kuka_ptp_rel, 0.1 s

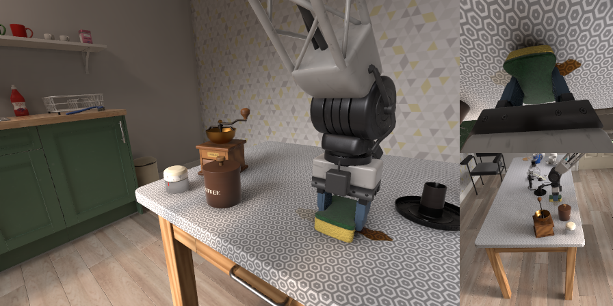R joints -33 31 20 87 0 42 -11, 796 501 23, 0 0 -100, 69 -72 0, 49. Camera 591 157 249, 3 96 -27, 100 -5 -6

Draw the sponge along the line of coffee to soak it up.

PTP_REL {A1 0.44, A2 0.20, A3 -0.03, A4 -0.25, A5 0.00, A6 0.08, A7 -0.45}
GRIP(47.3)
